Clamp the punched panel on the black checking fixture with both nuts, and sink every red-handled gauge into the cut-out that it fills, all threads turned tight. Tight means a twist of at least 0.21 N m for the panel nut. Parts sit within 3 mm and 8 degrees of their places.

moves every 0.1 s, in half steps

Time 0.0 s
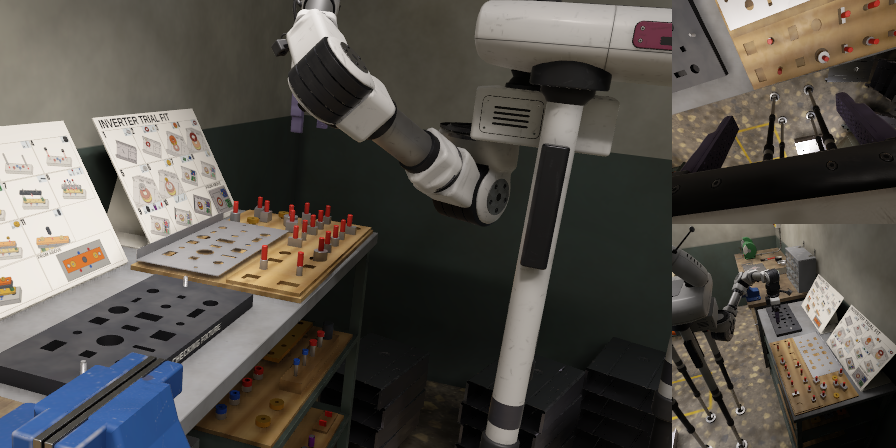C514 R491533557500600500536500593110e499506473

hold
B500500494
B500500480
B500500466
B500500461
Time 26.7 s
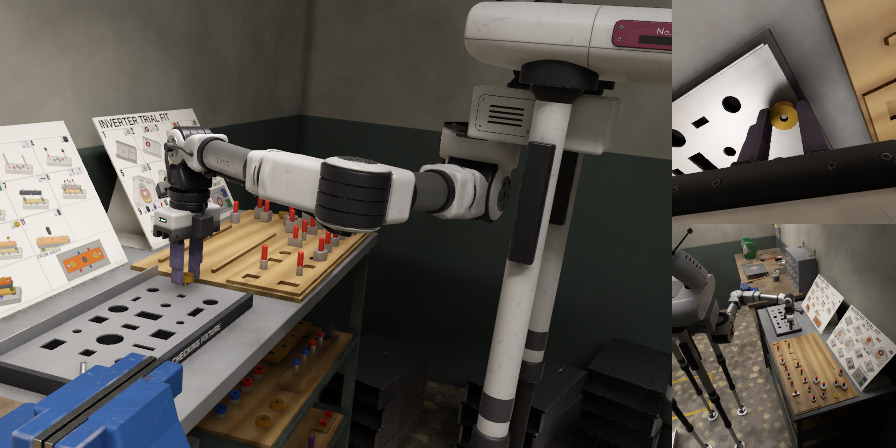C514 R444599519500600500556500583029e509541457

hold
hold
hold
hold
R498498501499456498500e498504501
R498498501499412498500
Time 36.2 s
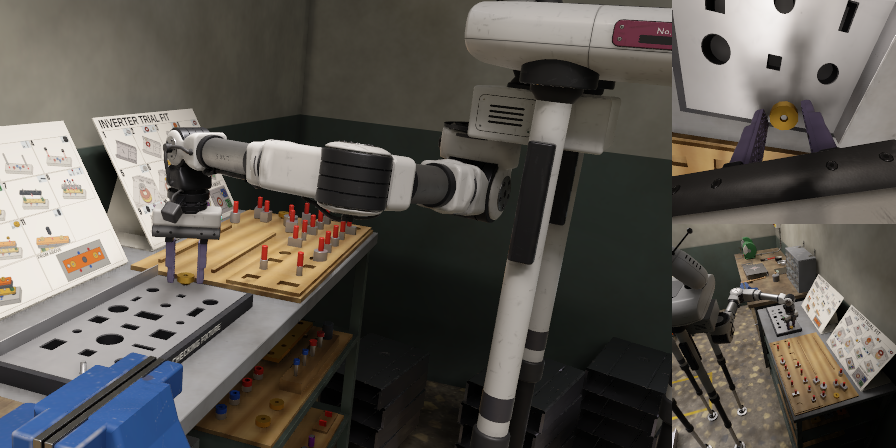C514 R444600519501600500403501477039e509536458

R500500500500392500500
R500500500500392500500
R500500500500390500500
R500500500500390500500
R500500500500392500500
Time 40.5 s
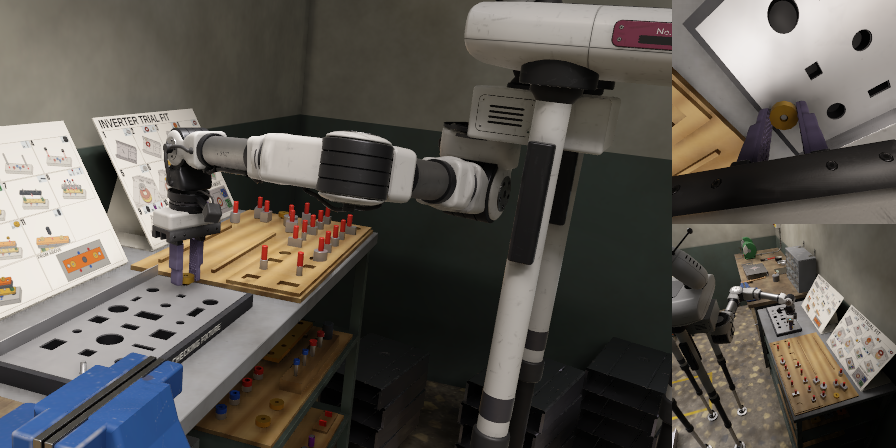C514 R444600519501600499431500428029e509533459

R500500500502610499500
R500500500502608499500
R500500500502608499500
R502500499502608499500
R502500499500608500500
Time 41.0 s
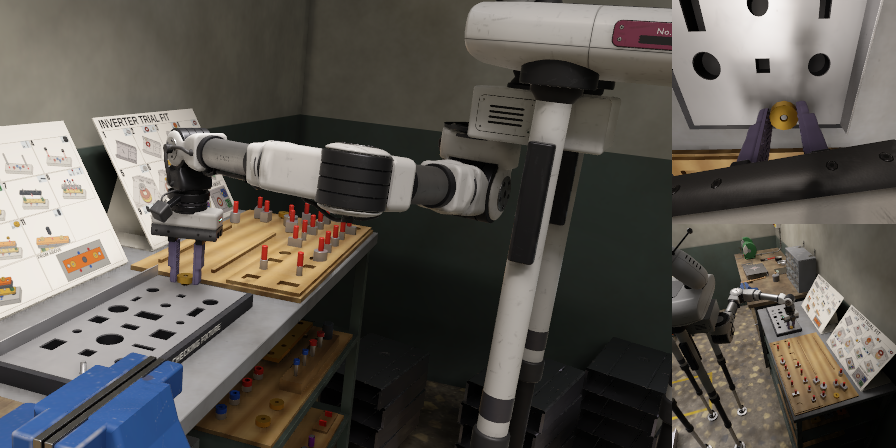C514 R444600519501600500402501518029e509536458

R500500500500608500500
R500500500500610500500
R500500500500610500500
R500500500500608500500
R500500500500608500500e499520498
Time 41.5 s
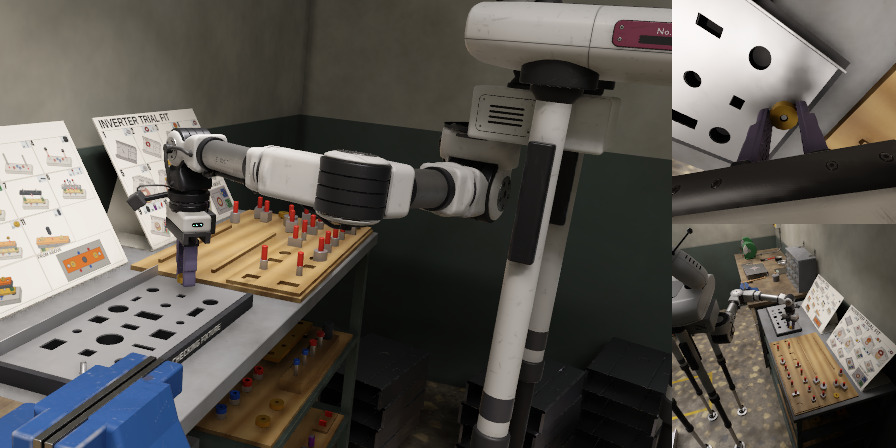C514 R444600519501600500462501592028e509539458

R500500500500608500500
R500500500502608499500
R500500500502606499500
R500500500500588500500
R500500500500564500510
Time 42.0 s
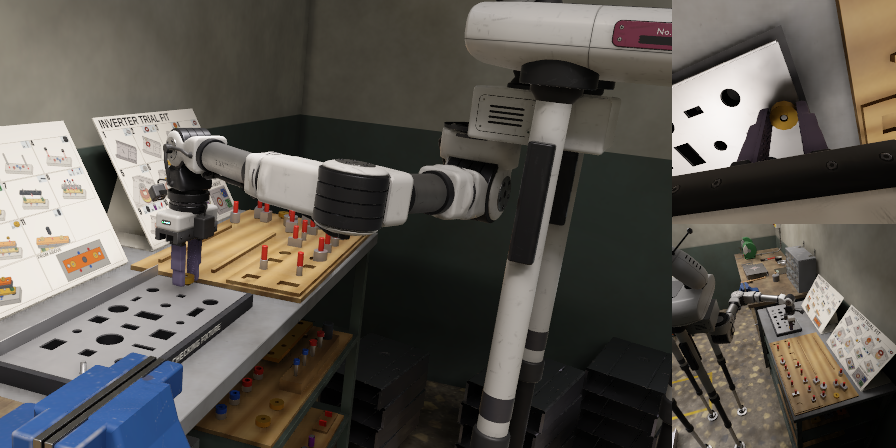C514 R444600519501600499548500588029e509542458

R500500500502534499500
hold
hold
R500500500500500500500
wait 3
R500500500500456500500
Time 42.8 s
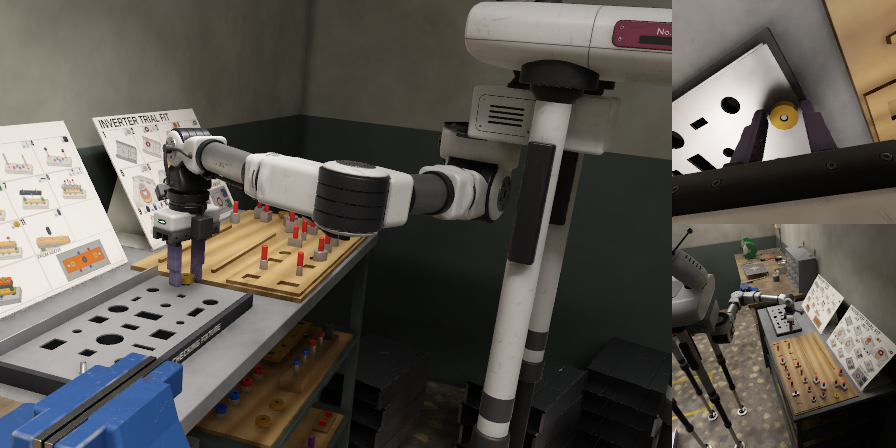C514 R444600519501600500556500583039e509542457

R500500500500412500500
R502500499500392500500
R502500499500390500500
R500500500500390500500
R500500500500392500500
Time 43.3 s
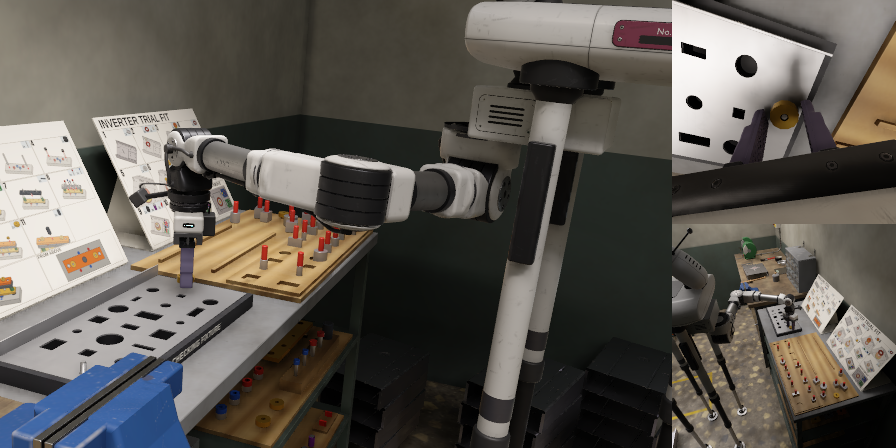C514 R444600519501600500469500595039e509540457

R500500500500392500500
R500500500500392500500
R500500500499392498500
R500500500499392498500e500498500
R500500500500392500500
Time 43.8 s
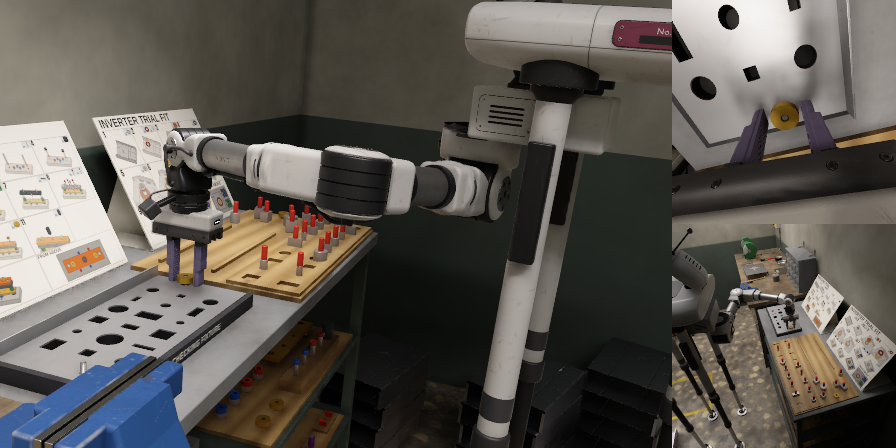C514 R444600519501600500407501536039e509537458

R500500500500392500500
R500500500500392500500
R500500500500390500500
R500500500500390500500
R500500500500392500500
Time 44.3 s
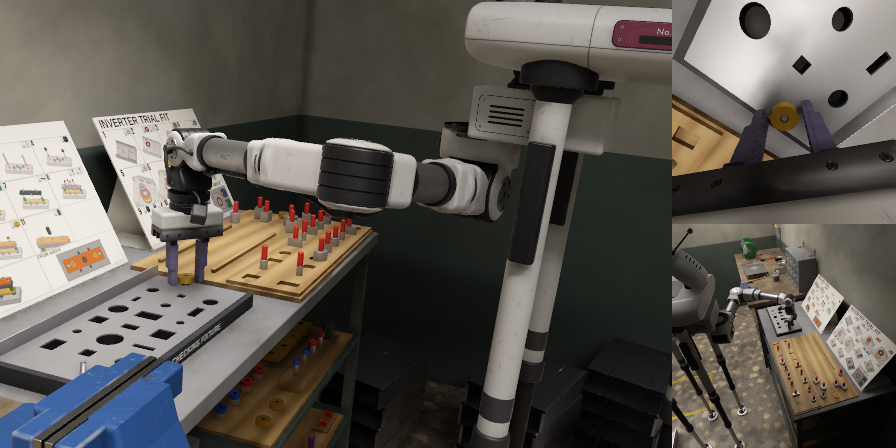C514 R444600519501600500426500433039e510534458

R500500500500392500500
R500500500500392500500
R500498500500392500500
R500500500500392500500
R500500500499392498500e501488502
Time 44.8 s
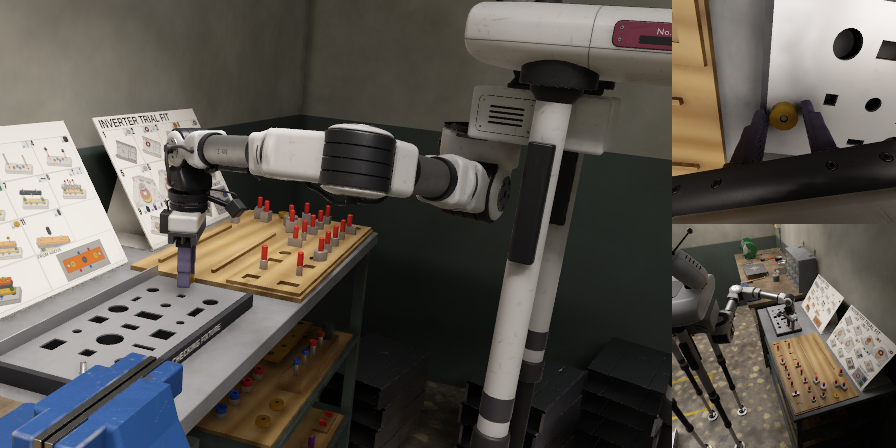C514 R444600519501600500515500401039e510530459

R500500500499392498500
R500500500500392500500
R501500502500392500500
R500500500500390500500
R498500501500390500500
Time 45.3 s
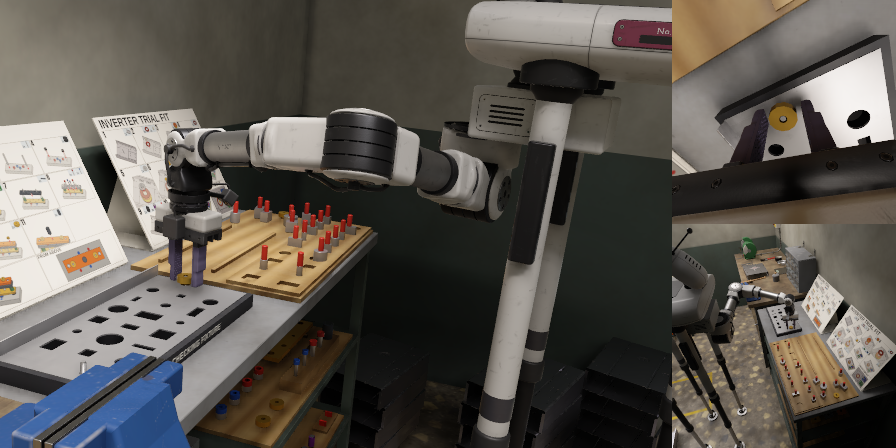C514 R444600519501600500591500459039e510525460

R500500500499392498500e498484507
R501500502499396498500
R500500500500414500500
R500498500500438500500
R500500500500466500500
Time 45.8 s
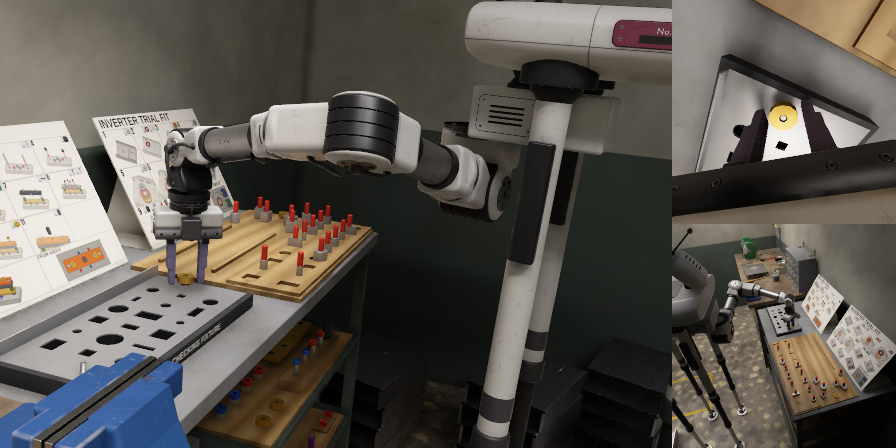C514 R444600519500600500594500535039e510521462

hold
hold
R500500500500500500462
hold
hold
hold
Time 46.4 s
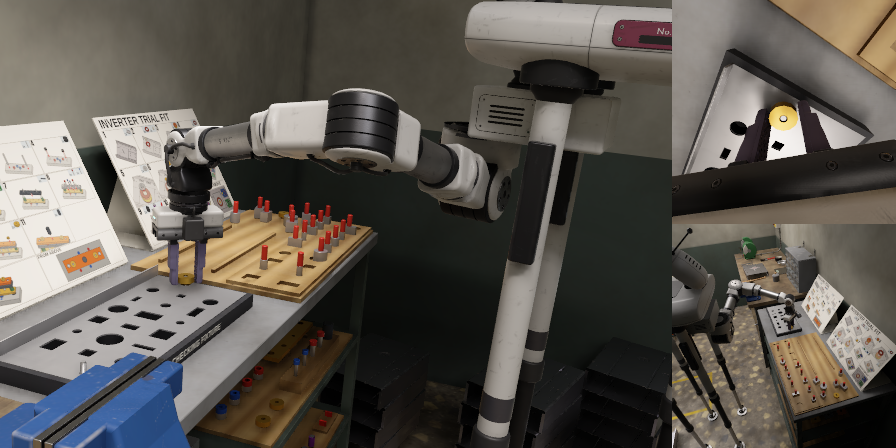C514 R444600519500600500590500544029e510520462

hold
hold
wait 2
R502500499499544498500
R502500499500588500500
R502500499500608500500
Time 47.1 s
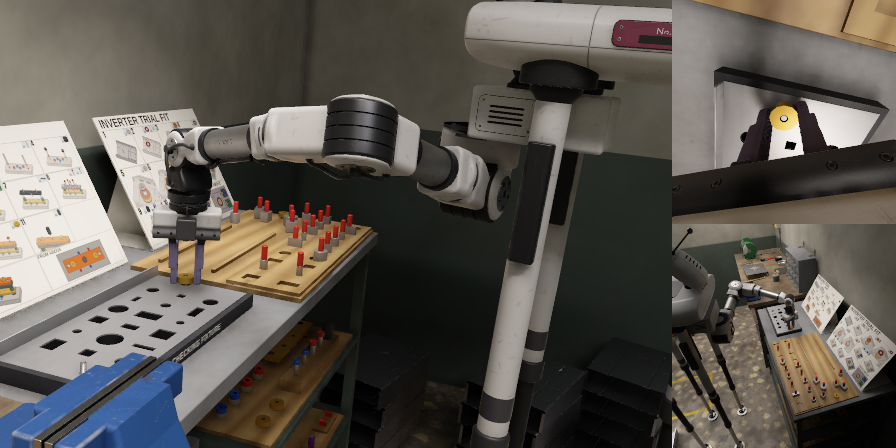C514 R444600519500600500600500505029e510522461

R502500499500608500500
R502500499500610500500
R502500499500610500500e499528492
R502500499500608500500
R502498499500608500500
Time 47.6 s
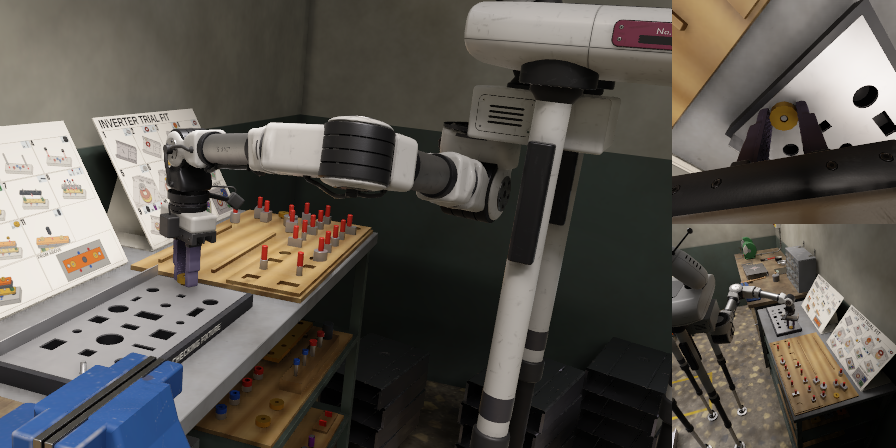C514 R444600519501600500567499425028e510528459

R502498499500608500500
R502498499500608500500
R502498499500610500500
R502498499502610499500
R502498499502608499500
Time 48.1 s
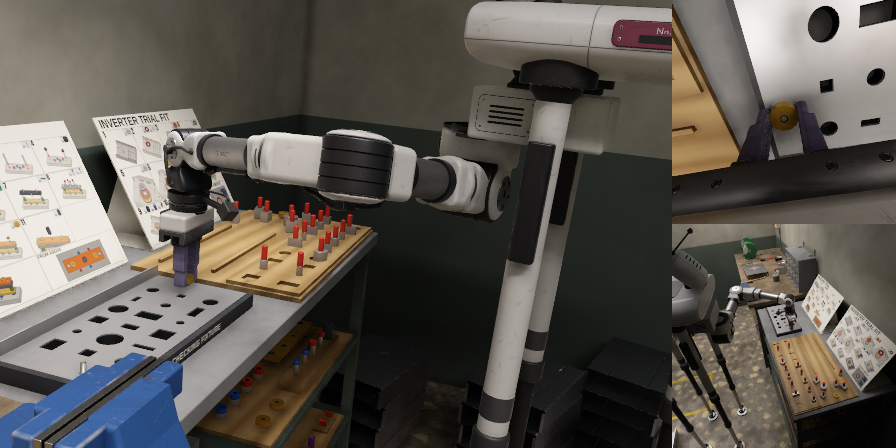C514 R444600519501600499464500407028e509532459

R502498499502608499500
R502498499502608499500
R502498499502608499500
R502498499502610499500
R502498499502610499500
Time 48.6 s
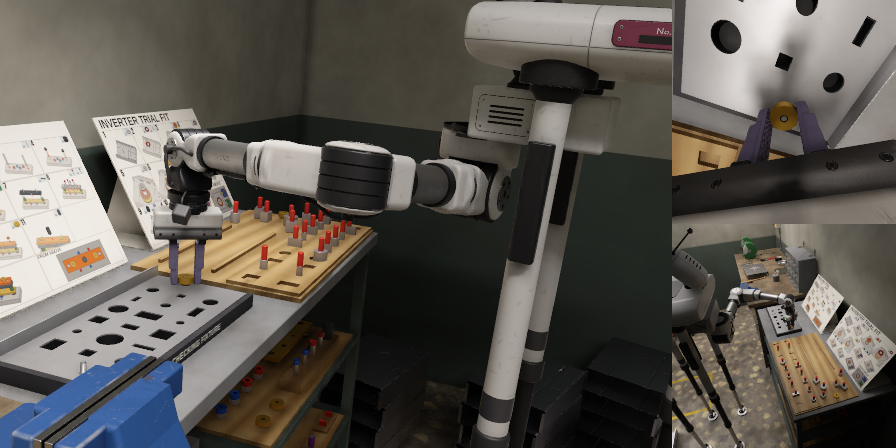C514 R444600519501600500402500479028e509536458

R502498499502608499500
R502498499500608500500
R502498499500608500500
R502498499500608500500
R502498499500608500500
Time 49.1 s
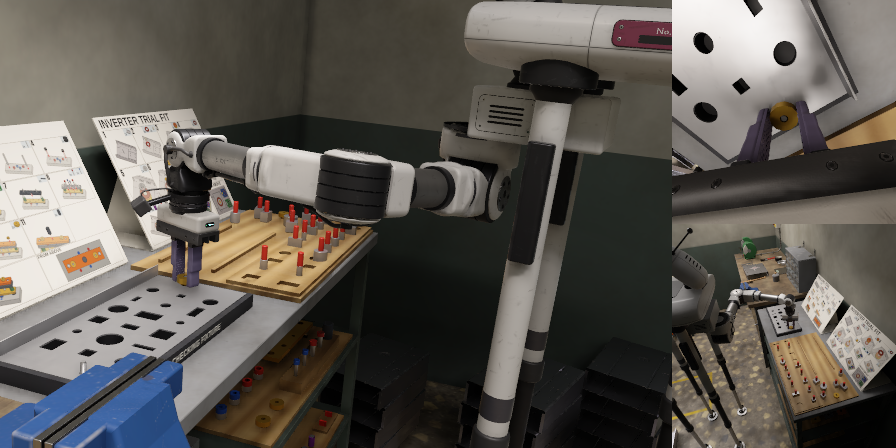C514 R444600519501600500429501570028e509538458

R502498499500610500500
R502498499500610500500
R502498499500608500500
R502500499500608500500e501516497
R502498499500606500500
